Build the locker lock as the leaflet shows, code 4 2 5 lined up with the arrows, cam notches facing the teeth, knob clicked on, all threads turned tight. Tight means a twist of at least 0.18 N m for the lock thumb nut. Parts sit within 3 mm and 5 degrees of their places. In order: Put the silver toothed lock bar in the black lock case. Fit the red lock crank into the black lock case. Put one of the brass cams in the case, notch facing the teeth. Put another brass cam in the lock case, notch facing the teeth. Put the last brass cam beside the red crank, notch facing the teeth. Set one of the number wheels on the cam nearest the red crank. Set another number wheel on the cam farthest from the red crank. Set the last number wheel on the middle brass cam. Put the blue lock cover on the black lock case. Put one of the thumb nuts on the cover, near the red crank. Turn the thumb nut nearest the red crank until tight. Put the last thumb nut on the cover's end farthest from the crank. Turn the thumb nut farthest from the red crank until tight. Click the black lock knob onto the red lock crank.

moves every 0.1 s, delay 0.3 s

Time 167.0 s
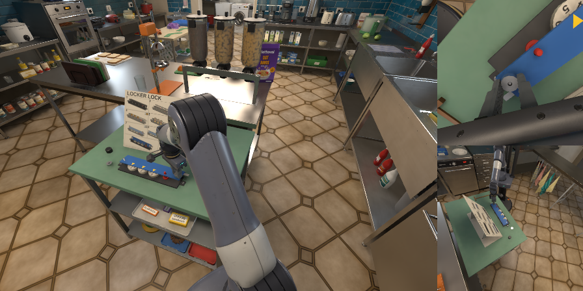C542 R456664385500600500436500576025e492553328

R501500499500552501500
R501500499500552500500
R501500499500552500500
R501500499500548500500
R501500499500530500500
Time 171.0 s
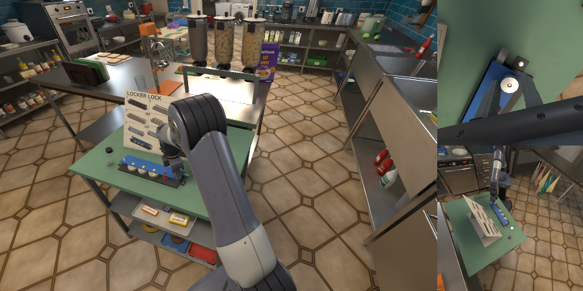C542 R456663385500600500553500415034e492553328

R501500499500452500500
R501499499500470500500
R501499500500489500500
R501499500
hold
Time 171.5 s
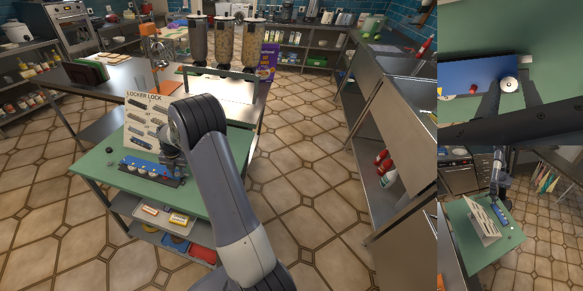C542 R456664384500600500600500490034e492553328

R501499499500500500487
hold
hold
hold
R502499499500504500500
R502499499500522500495
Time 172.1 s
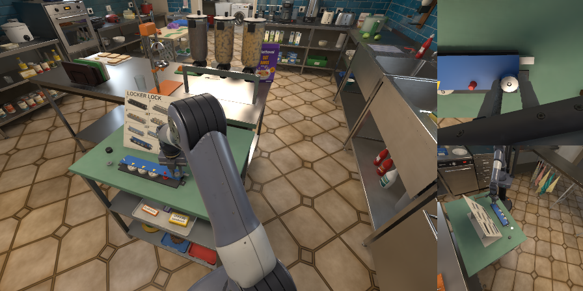C542 R456663385500600500600500495025e492553328

R502499499500541500500
R502499499500550500500
R502499499500552500500
R502499499500553500500
R503499499500553500500
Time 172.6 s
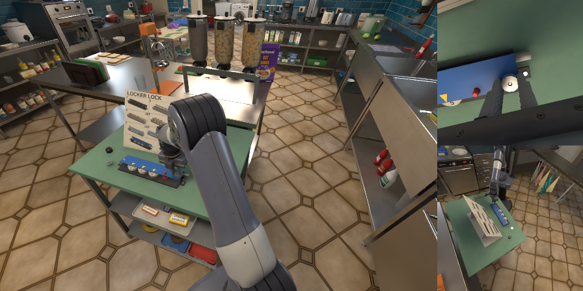C542 R456663385500600500593500463025e492553328

R503499499500553500500
R503499499500552500500
R503499499500553500500
R503499499500552500500
R503499499500552500500
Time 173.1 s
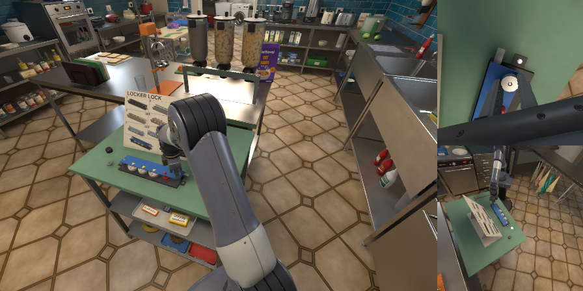C542 R456663385500600500522500402025e492553328

R503499499499552500500
R503499499499553500500
R502500499499552500500
R502500499499553500500
R502500499499553500500
